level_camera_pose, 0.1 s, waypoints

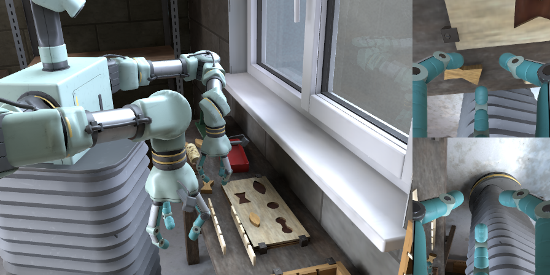R -78 472 634, 0 100 0, -99 0 11, 49, tips 0 -33 147, 28 16 147, -28 16 147. L 9 633 1130, 0 100 -1, 60 -1 -80, 49, tips 0 33 147, 28 -16 146, -28 -16 147. Base. Camera 1472, -2 40 92, 100 4 0
R480618408500600500401500511049t500500500i500500500m500500500 L502658533500600499560499420049t500500500i500500500m500500500 B500500500

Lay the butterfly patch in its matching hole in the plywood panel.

R480618409500600500401500511050t500501500 L495661543500600500578500437049t500502500
